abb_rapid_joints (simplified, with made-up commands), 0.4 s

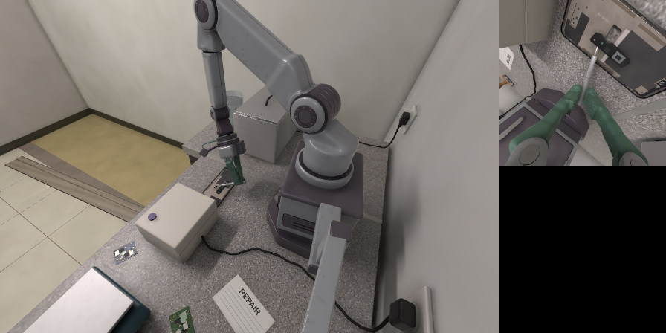R joints 18 57 125 24 28 126, 230 -31 59, -38 32 -87, 13 -91 -39, 5. Camera 30 383 551, 26 -68 -69, -93 -36 0
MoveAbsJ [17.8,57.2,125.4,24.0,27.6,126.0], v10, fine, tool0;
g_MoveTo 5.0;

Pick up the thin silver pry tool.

MoveAbsJ [21.1,59.6,126.7,29.1,30.0,137.0], v60, fine, tool0;
g_MoveTo 0.0;
